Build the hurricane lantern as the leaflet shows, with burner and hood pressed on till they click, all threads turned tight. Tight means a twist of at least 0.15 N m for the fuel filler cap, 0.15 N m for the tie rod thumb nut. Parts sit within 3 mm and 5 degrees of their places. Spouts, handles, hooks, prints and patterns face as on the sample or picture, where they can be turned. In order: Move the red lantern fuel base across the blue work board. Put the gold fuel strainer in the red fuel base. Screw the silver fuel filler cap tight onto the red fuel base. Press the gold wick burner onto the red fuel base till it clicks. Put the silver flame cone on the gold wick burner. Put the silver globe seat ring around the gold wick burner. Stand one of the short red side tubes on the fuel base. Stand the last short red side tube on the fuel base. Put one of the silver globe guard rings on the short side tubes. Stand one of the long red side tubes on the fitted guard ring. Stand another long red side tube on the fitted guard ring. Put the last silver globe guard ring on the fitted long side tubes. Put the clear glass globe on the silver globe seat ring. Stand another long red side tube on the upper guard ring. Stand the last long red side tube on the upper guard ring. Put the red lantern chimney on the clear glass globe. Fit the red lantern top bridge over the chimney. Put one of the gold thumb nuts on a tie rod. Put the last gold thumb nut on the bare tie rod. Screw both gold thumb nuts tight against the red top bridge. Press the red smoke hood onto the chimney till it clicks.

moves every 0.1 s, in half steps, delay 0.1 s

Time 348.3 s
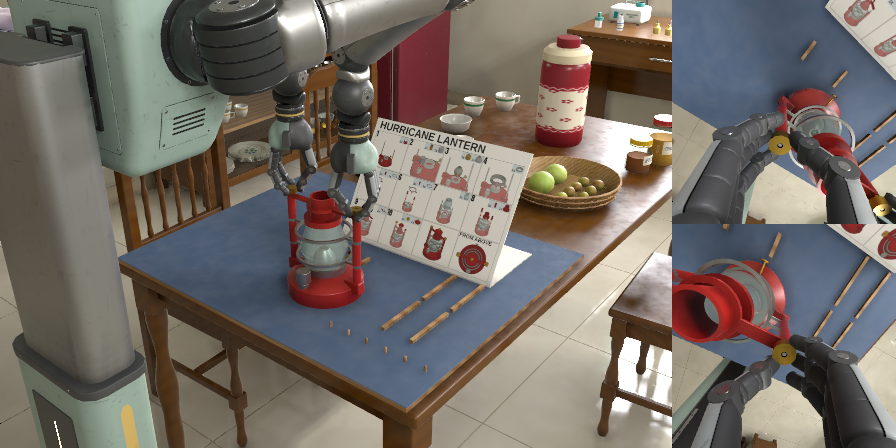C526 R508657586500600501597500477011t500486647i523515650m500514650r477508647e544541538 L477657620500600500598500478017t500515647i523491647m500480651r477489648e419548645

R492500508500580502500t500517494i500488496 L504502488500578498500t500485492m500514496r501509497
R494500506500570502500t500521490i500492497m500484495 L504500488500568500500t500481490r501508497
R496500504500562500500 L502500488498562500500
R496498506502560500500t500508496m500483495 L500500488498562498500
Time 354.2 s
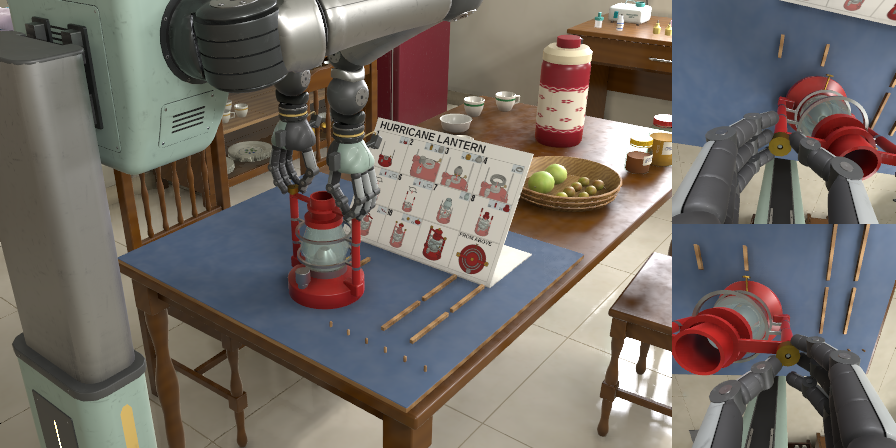C526 R506657587500600501581500442014t500489645i523517650m500521651r477508646e545545538 L479657621500600500582500443016t500515646i523489647m500481649r477485648e421545644

Lt500486497r500516496
Lt500481495r500517495
Lt500477492r500515495
Lt500474488
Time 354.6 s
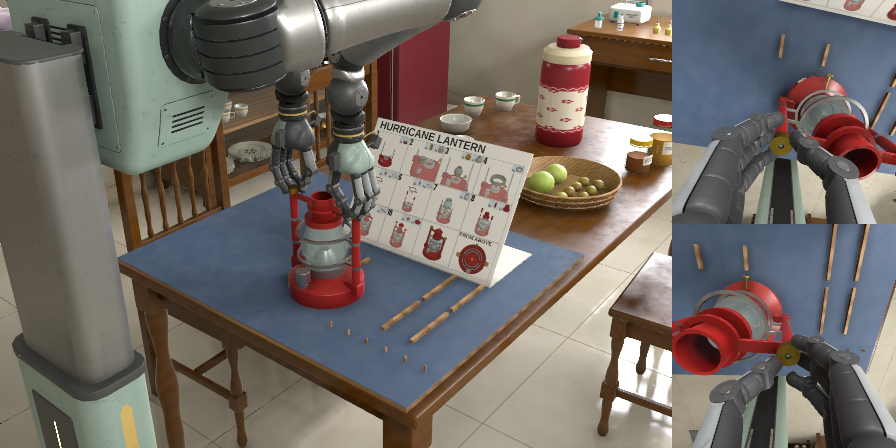C526 R506657587500600501581500442013t500489645i523517650m500521651r477508646e545545538 L479656621500600500582500443014t500513648i523491647m500482651r477487650e422545644

Lt500472484
hold
hold
R498500500500524500500 L498502498500522500500
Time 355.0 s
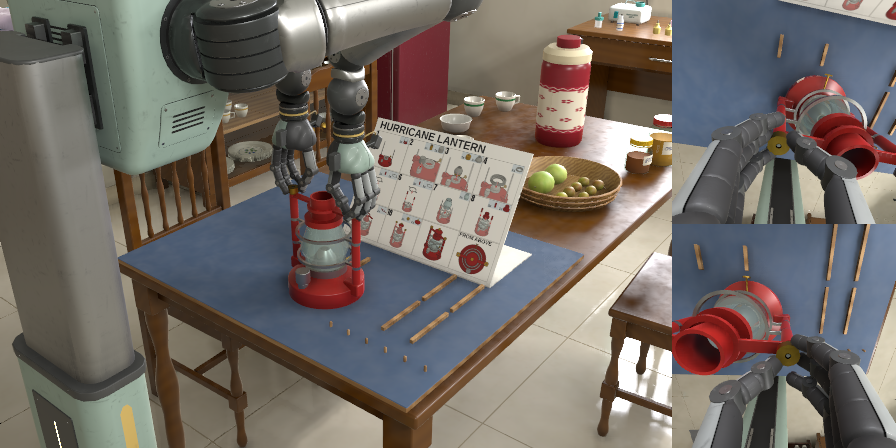C526 R506657587500600501581500442013t500489645i523517650m500521651r477508646e545545538 L480657620500600500582500443014t500511646i523491647m500480651r477486650e422545644

R498500502500548500500 L498502496500546498500
R500500504500556502500t500501500e502510498 L498502496500556498500t500499498e506484494
R500500504500558502500t500501500m500484495 L498502496500558500500t500498497
R502498506502560500500m500486496 L498502494500560500500t500496496m500520494r500512496
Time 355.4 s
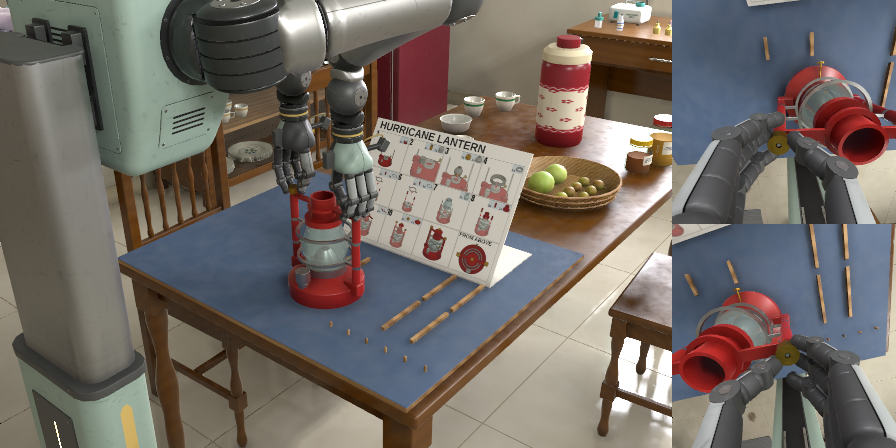C526 R506658587500600500558500418011t500488645i523516650m500517650r477508646e545547538 L479657620500600501560500420017t500514647i523491647m500479651r477490649e423543643

R502500510502558500500t500506499m501490497 L500502490498560498500t500489494m500518495r500507498
R500498508500558502500t500512496i499488496m501488496 L502500490498560498500t500484492r501500500
R498498508502558502500t500516494i499491497m502487496 L502500490500560500500t500479491r500496501
R498498506502558500500 L500498490500560500500
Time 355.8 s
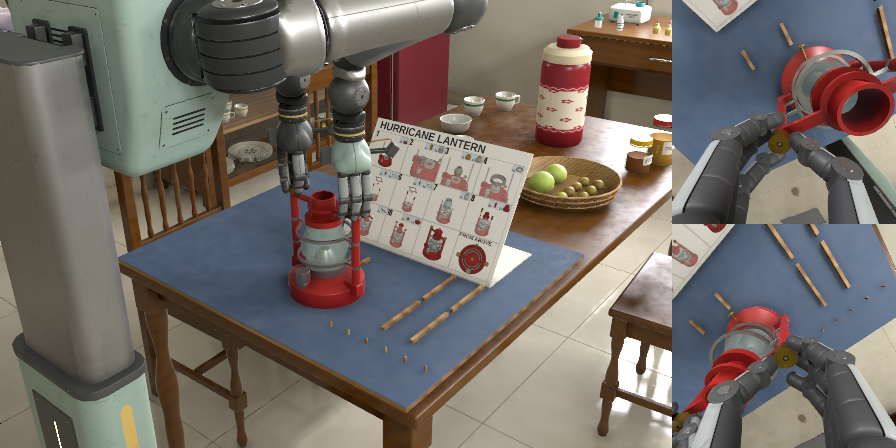C526 R507658588500600500517500402016t500486647i523511649m500519651r477508646e545550537 L479657619500600501520501402018t500513645i523491647m500478652r477496647e425540641

R500498504500558500500t500506497 L498498490498560498500
R500498504500560500500t500509495m500483495 L496498492498558498500t500499502m500523494
R500498504502556500500t500513493i501495498 L496498494498554500500t500501503m500525493r499498501e510484490
R498498504502534500500t500518491i501500500m499482495 L500500494498536500500t500501503m501525493r499497501
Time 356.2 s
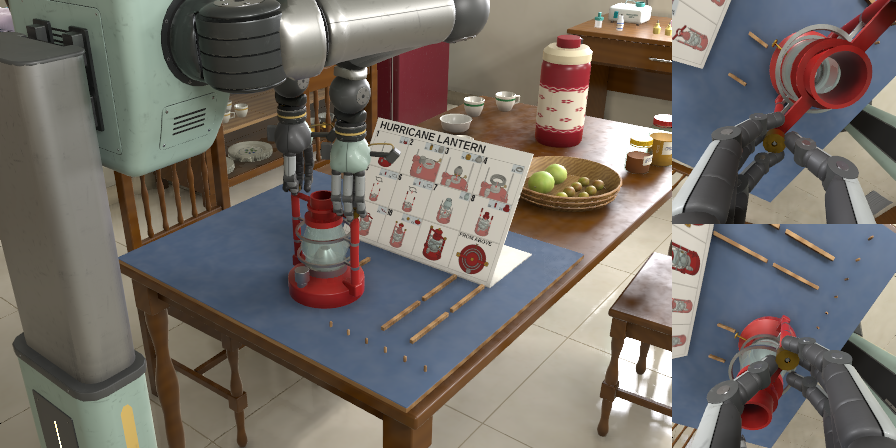C526 R507658589500600500474500403018t500486646i523506647m500522651r477508646e546553536 L479657618500600501477501403019t500510645i523491647m500474653r477495647e426537640

Rt500520490i501502501m499481494 L502500492m501524493r499497501
Rt500522489i501503501m499479494 Lt500495498m501523493r499497501
R494498500502500500500 Lt500492495m502522494
hold
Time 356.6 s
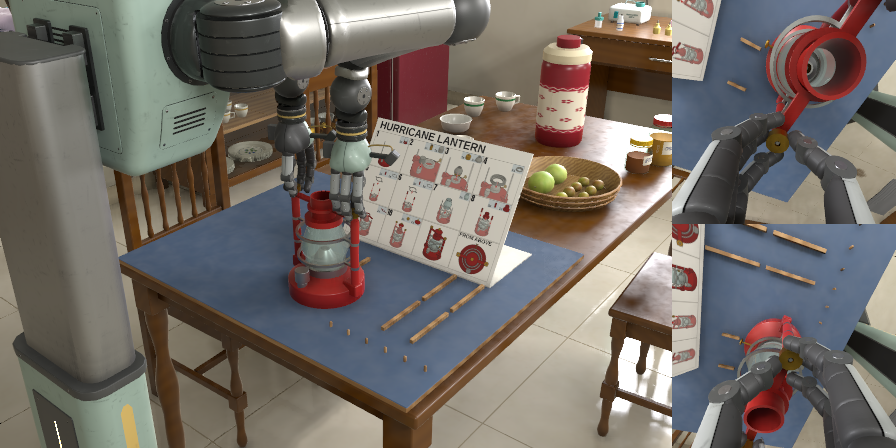C526 R508658590500600500465500406017t500491644i523509648m500525652r477508646e546554536 L479657618500600501467501405019t500513647i523491647m500476652r477494648e427535639

Lt500496497
R494498500 L500498492t500494496
Rt500499501m500482496 Lm500517496r500499500
Rt500499500m500494499 Lt500497499m500505499
R494498500502498500500m500501500 Lt500500501m500499500
R494498500502496500500i500502500r500501500 L502498492498498498500t500501501i500499500
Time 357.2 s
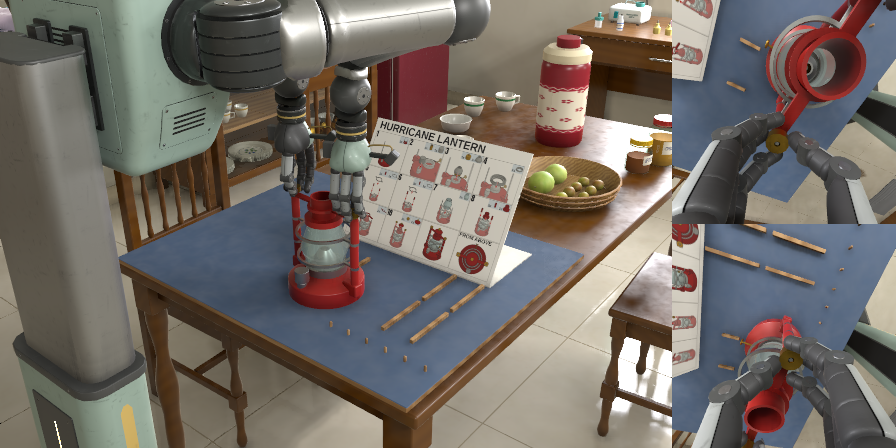C526 R508658589500600500465500406020t500489645i523509648m500526652r477508646e546554536 L479657618500600501467501406021t500513646i523491647m500475653r477493648e427535639

Rt500501499m500501500r500502500 Li500498500m500500499r500499500
Rt500500499i500502500 L500498496500498500500t500502500r500499500
R494498498500488500500t500497499i500504500m500502499r500504500 L502498498500490500500t500504500i500496500m500499499r500497500
R490498494500450502500t500493500i500509499m500500497r500507500e496484506 L506496502500452500500t500506499i500493500m500500497r500492499
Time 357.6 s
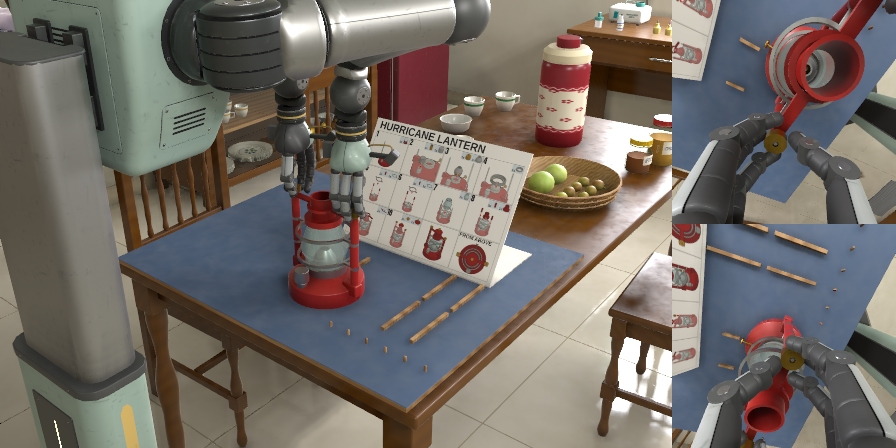C526 R508658590500600501467501406022t500489644i523511648m500529652r477510646e546554536 L479657618500600501469501405024t500514646i523490647m500472652r477491648e427535639

R488498490500412502500t500490500i500514498m500497495r500510500 L508496506500414498500t500507499i500490500m500503495r500487498
R488496488500392500500t500488501i500517498m500498496r500511500 L508496510500392498500t500509499i500489500m500502496r500484498
R492498486500386500500t500487500i500517498m500501497r500512500 L504498512500386500500t500510499i500488500m500499498r500482498
R498498486500384500500t500490500i500508500m500503499r500510500 L500500512500384500500t500510500i500489500m500496499r500488500
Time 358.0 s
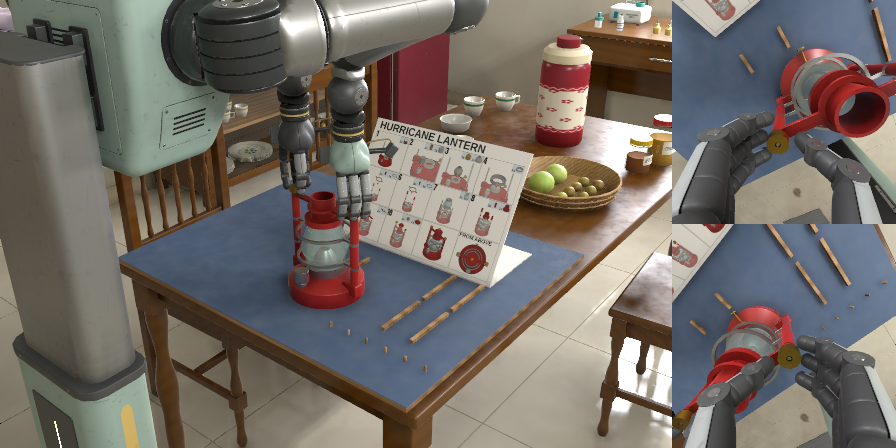C526 R506657587500600500543501410032t500477645i523527646m500527647r477522646e545549537 L480657620501600500544500410032t500524645i523477646m500474647r477475646e424541642

R500500488500394500500i500502501r500506500e494474506 L498500510500394500500t500507500i500493500r500496501
R500500492500436500500i500498501m500501500 L498500504500436500500i500498500m500498499r500501501
R498498496500476500500t500498500 L498500500500476500500
hold
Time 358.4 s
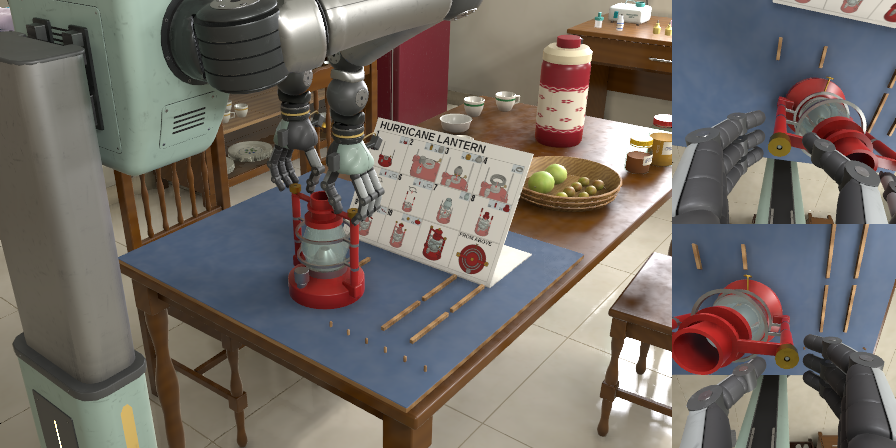C526 R506658586500600500581500442040t500471645i523529646m500529647r477528646e545545537 L480657621501600500582499443041t500530645i523471647m500471647r477470646e422545644

hold
R498500496
R496500496
hold
hold
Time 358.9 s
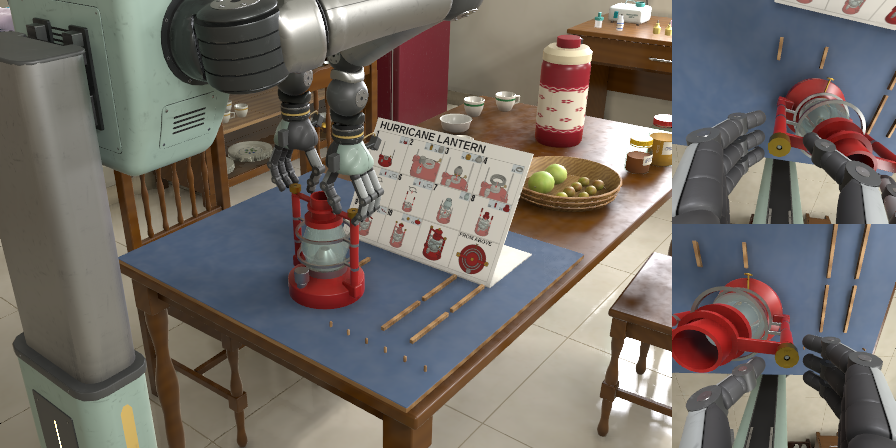C526 R506658586500600500581500442041t500470645i523529646m500529647r477528646e545545537 L480657621501600500583499444042t500530645i523472647m500471646r477471646e422546644

hold
Rt500518500i500488501m500487501r500488501
Rt500520501i500488502m500488502r500488502
Rt500518500i500487501m500487501r500487501
Ri500487499m500485499r500487499
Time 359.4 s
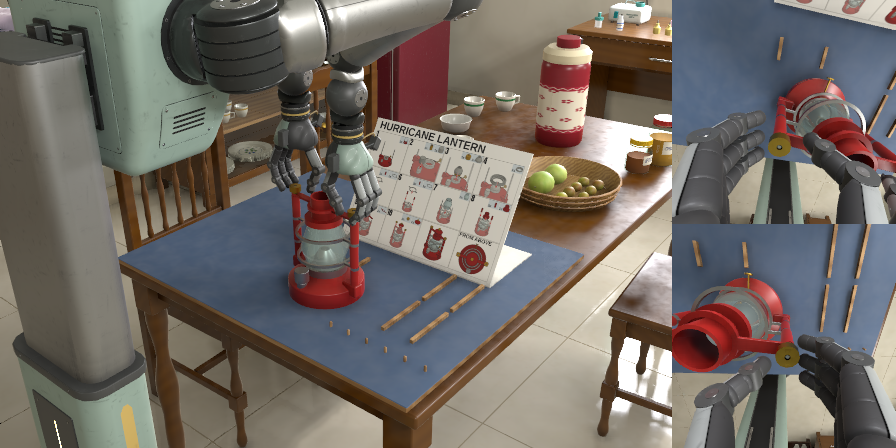C526 R506658586500600500581500442023t500480645i523521648m500521648r477521648e545545537 L480657621501600500582499443042t500530645i523472647m500471646r477471646e422546644

Rt500506499i500489498m500483497
Rt500510498i500482496m500483496
Rt500514495
Rt500519493
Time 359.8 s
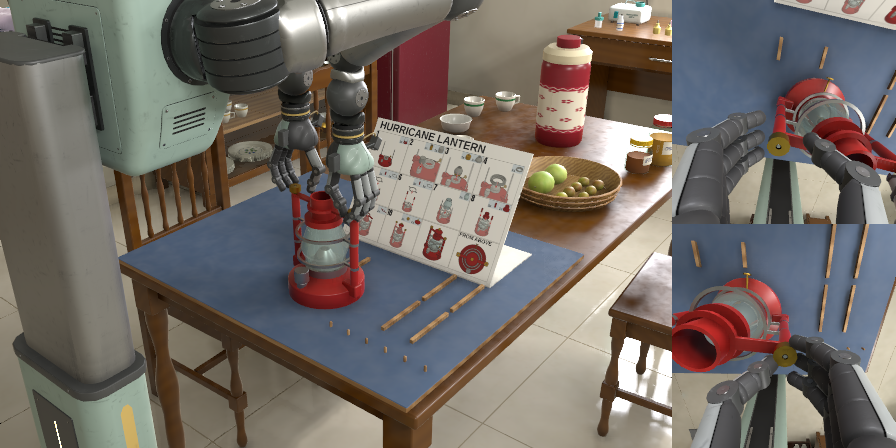C526 R506658585500600500581500442015t500485647i523514649m500517650r477509647e545545537 L481657621501600500582500443042t500530645i523472647m500471646r477471646e422546644

Rt500523489i499486495
Rt500527486i499486495m501485495
Rt500529483i499486495m501485495
L498498498
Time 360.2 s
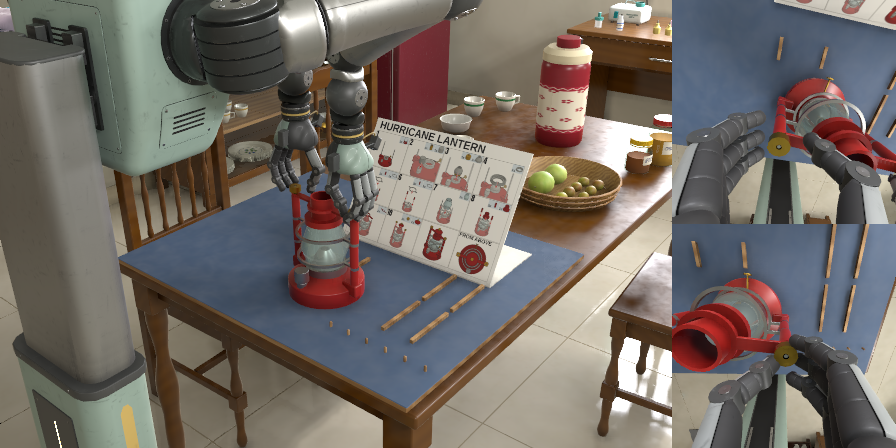C526 R506657586500600500581500442013t500487646i523515650m500519650r477508647e545545537 L480657621501600500582499443042t500530645i523472647m500471646r477471646e422546644

R498500500 Lt500490499i500509500m500509500r500509500
Lt500479500i500512502m500511502r500512502
Li500512502m500512502r500512502
Li500514500m500513500r500514500
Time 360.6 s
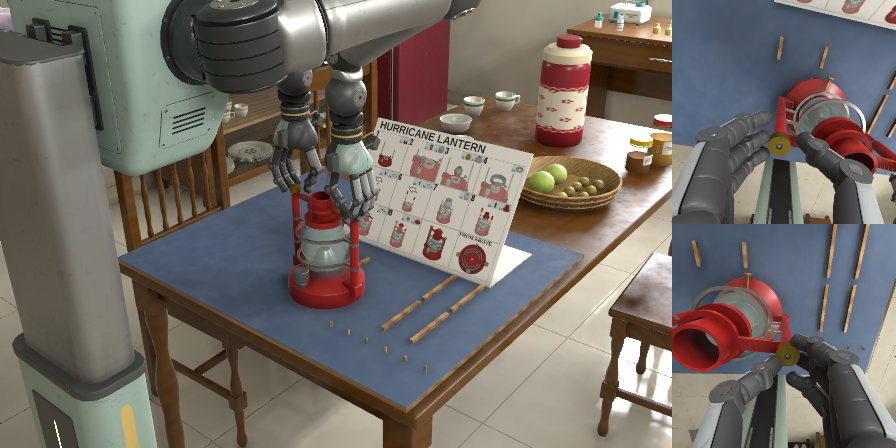C526 R506658586500600500581500442013t500489645i523517650m500520651r477508647e544545538 L480657621501600500582499443023t500519645i523480648m500478648r477479648e422546644

Li500511498m500515498r500511498
Lt500491498m500517497r500513497
Lt500487496r500518494
Lt500482493r500516495
Lt500478490
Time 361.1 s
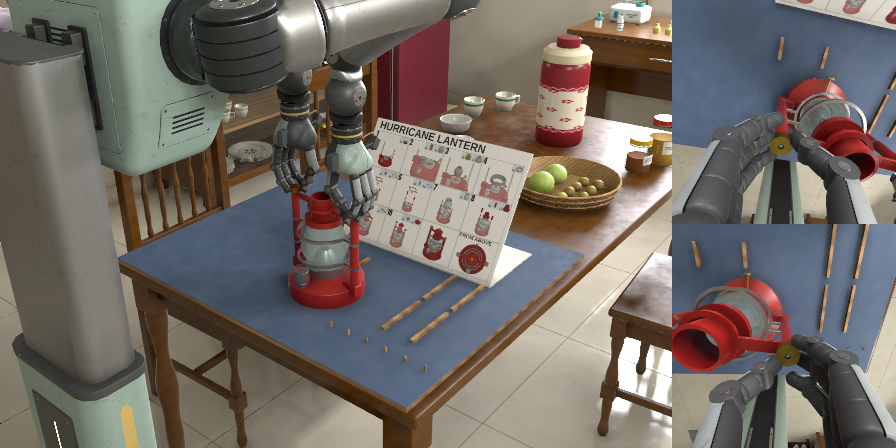C526 R506658586501600500581500442013t500489645i523517650m500520651r477508647e544545538 L480657622501600500582500443015t500515647i523492647m500482650r477488648e422545644

Lt500475487r501514495
Lt500473484r501514495
hold
hold
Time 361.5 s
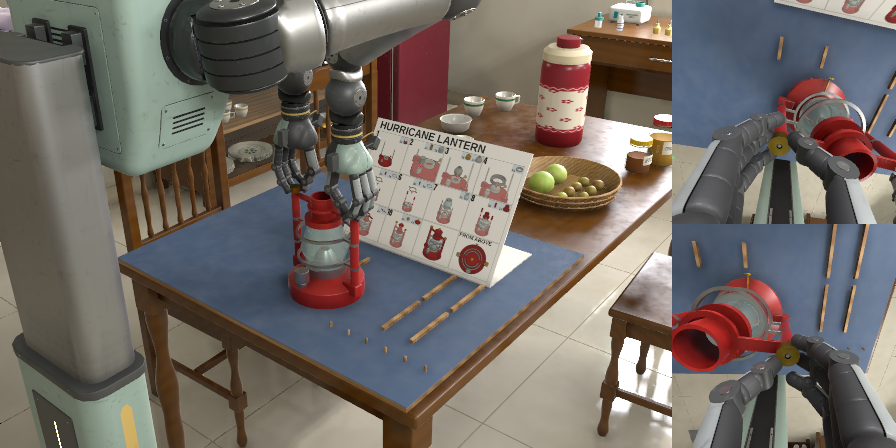C526 R506658586500600500581500442013t500489645i523517650m500520651r477508647e544545538 L480657621500600500582500443014t500512646i523492646m500480651r477486649e422545644

R498500500502524502500 L498500496500524500500
R498500502502548502500 L500500496500548498500
R498500504500556502500 L500500494500556498500t500498499
R500498504500558500500t500500501 L498500494500556498500t500497499m500518495r500514495e512482490
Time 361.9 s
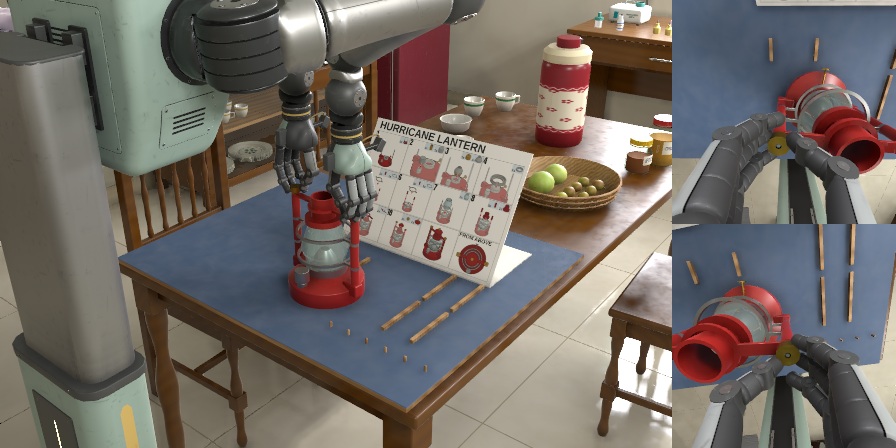C526 R505658586500600501566501425010t500491645i523517650m500518650r477508647e545546537 L481657621500600500567500426014t500511645i523492646m500479651r477487649e423544643

R502498504500558500500t500499501m500485495 L498502494500558500500t500495499r500511496
R502496506502558500500t500499501i500482494m500487496 L500500492498558500500t500489497r500506498
R502498508502560502500t500503499m501489496 L500500490498560498500t500483495r500503499
R500498508500560502500t500510496i499488495m501488496 L502500490498558498500t500479492r500498501
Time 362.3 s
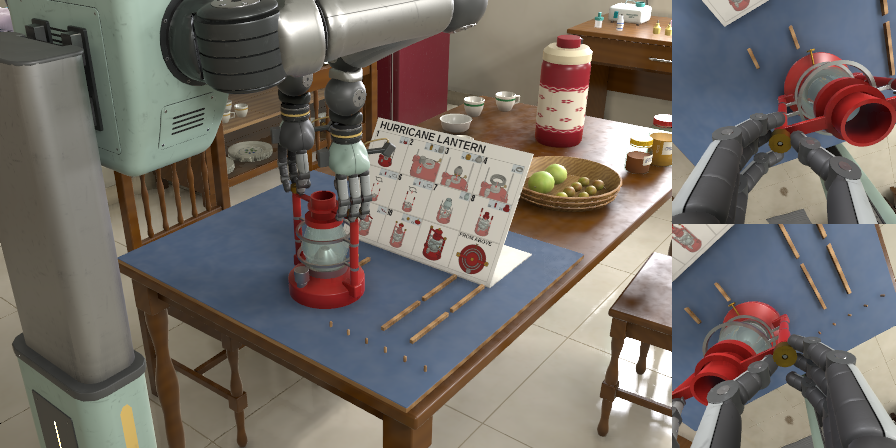C526 R506658587500600501528501404014t500485647i523513650m500516650r477508647e545550537 L480657620500600501530501405019t500515647i523492646m500478651r477494647e425540641

R500496508500558500500t500515494i499491497m501487496 L500500490500558500500
R500498508500558500500e500506502 L498500492500558500500t500496497m500521494
R502498506502558500500 L498500492498558498500t500497496m500523493
R502496506502556498500 L498500492498556498500t500496495
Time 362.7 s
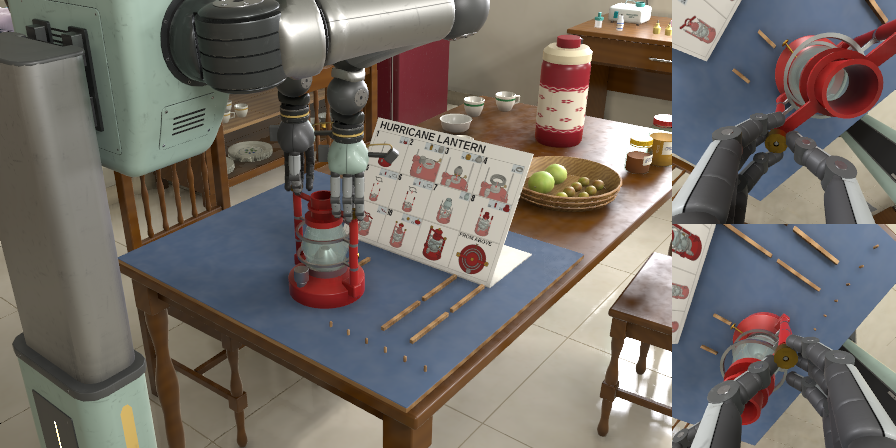C526 R506658588499600500485500401015t500486647i523512650m500519650r477508647e546552536 L480657619500600501487501401018t500511646i523492646m500475652r477494647e427537639

R502496504500536498500 L500498492498534500500t500494495m501523493
Rt500506498 L500498492498512500500t500492496m501522494r500495502
Rt500510496 Lt500489496m501522493r499494502
R500498500502502500500t500514494i500489496
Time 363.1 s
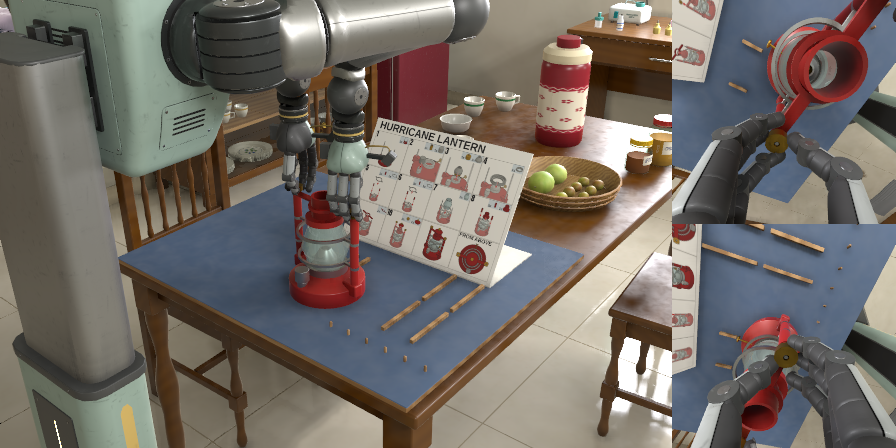C526 R506658589500600500465500406015t500486647i523513650m500518651r477508647e546554536 L480657619500600501467501406018t500512644i523492646m500476652r477496646e427535639

Rt500518491m500487496
Rt500515493i500491497m500490497 Lt500499500m500517495r500496501
Rt500505498i500497499m500497499 Lm500506499r500499500
R498496500t500499501i500499500m500499500 Lt500501500m500501500r500499500
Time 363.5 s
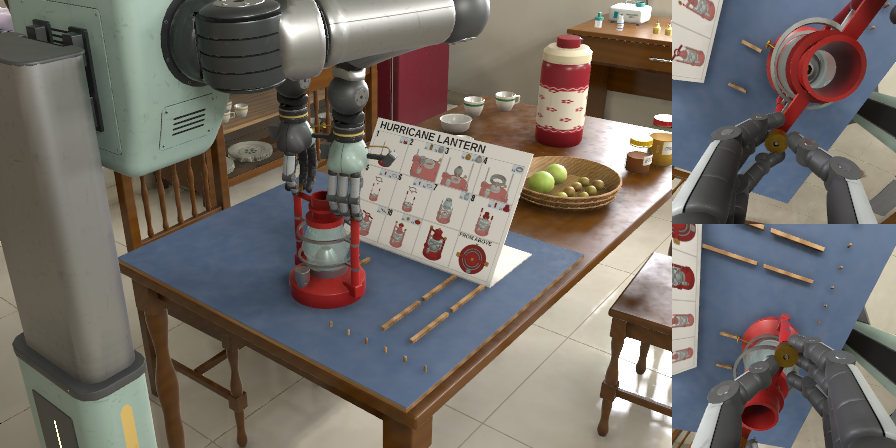C526 R507658589500600500465500406015t500487646i523514650m500519651r477508647e546554536 L480657619501600501467501405019t500512645i523492646m500475652r477496646e427535639

Rt500498501i500499500m500499500r500501500 Li500499500m500499500
Rt500498500i500500499m500500499r500502500 Lt500501499i500498500
Rt500498500i500500499m500500499 Lm500500499r500498500
Rt500496499i500502499m500502499r500504500 Lt500503499i500496500m500499499r500495500
Rt500494499i500505498m500502498r500507500 Lt500507500i500492500m500498497r500488500
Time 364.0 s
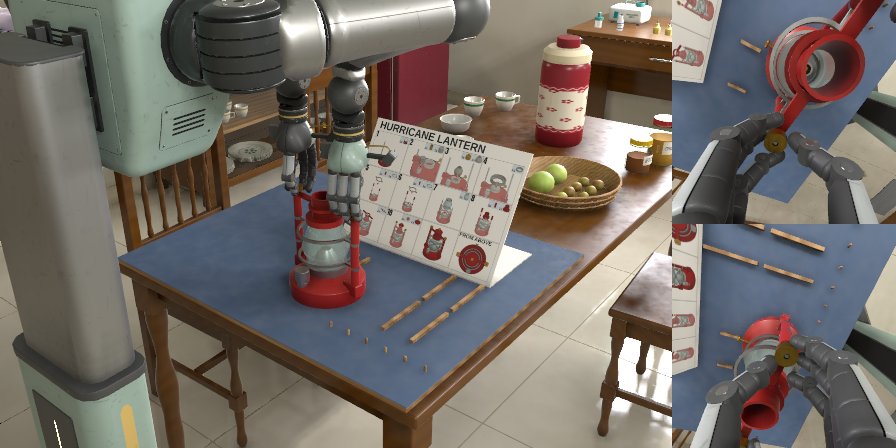C526 R506658589500600501465501406020t500484647i523516650m500521651r477509647e546553536 L479657618500600501467501406023t500513644i523490646m500472652r477496646e427535639

Rt500493499i500507496m500502497r500509500 Lt500511500i500490500m500501495r500480500
Rt500492499i500509496m500503497r500511500 Lt500513501i500488500m500501494r500475500
Rt500491499i500508498m500505498r500511500 Lt500513501i500488500m500499495r500475499
Rt500490499i500508500m500507499r500512500 Lt500513500i500488500m500495496r500482499
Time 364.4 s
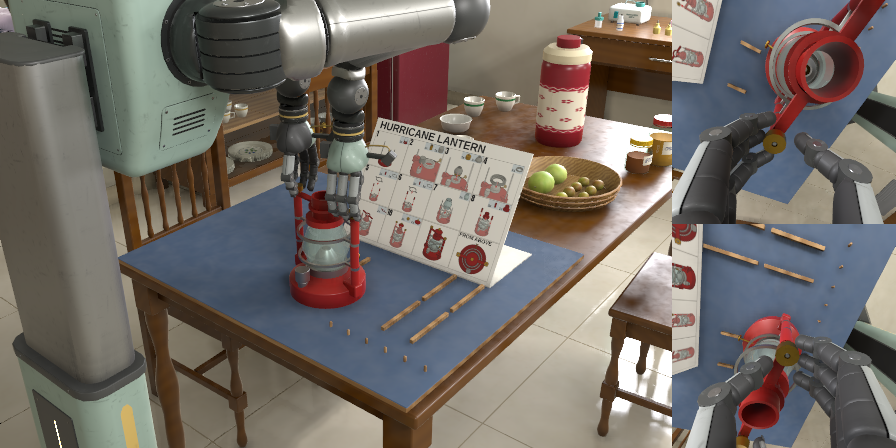C526 R506658589500600501465501406030t500476646i523524646m500524647r477520647e546553536 L480657618501600500467501406035t500524645i523479646m500472646r477475646e427535639

Rt500489500i500508501m500509500r500512500 Lt500511500i500490500m500494499r500494501
Rt500493500r500508500 Lt500506500m500496501r500501501
Rm500504500 Lt500502500m500499502r500504501
Ri500501500 Lm500500502
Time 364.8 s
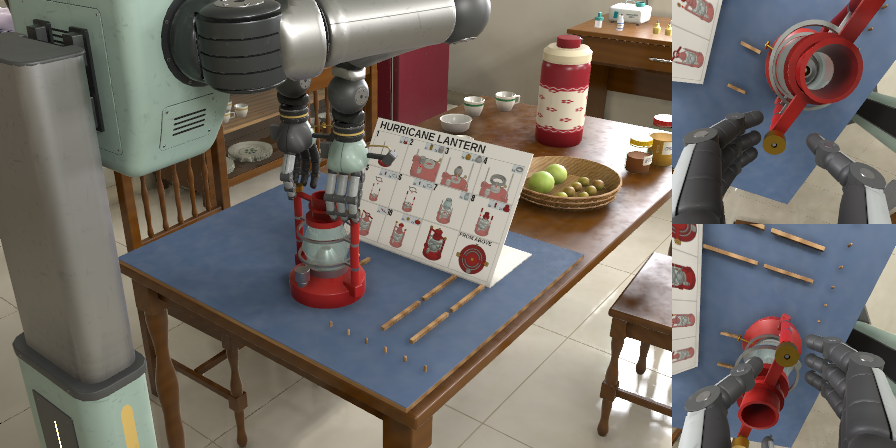C526 R506658589500600501465501406048t500467645i523532647m500532647r477532647e546553536 L480657618501600500467501406050t500535645i523468646m500467645r477464646e427535639

hold
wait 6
R498490498 L498490498
R498482498 L498482498
R498480498 L498478498
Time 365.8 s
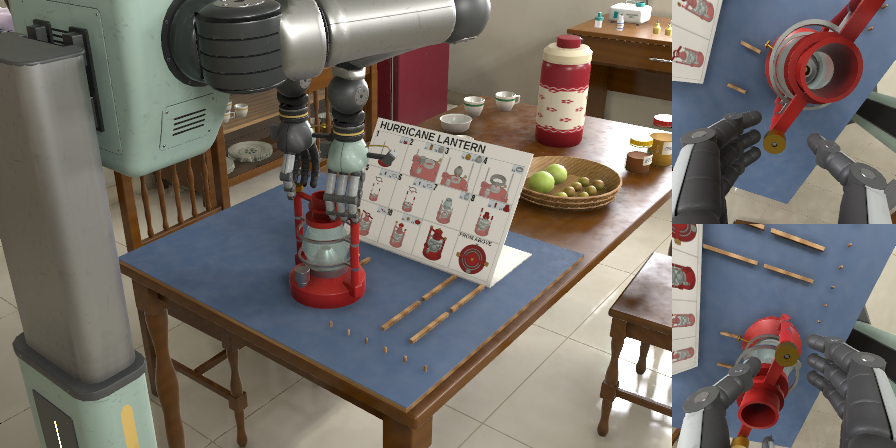C526 R506657589500600501465501406050t500465645i523533647m500533647r477533647e546553536 L480656618501600500467501406051t500535645i523467646m500467646r477467646e427535639

R498480498 L498480498
R498480498 L500480498
R498478500 L500478498
R498480500 L498480498
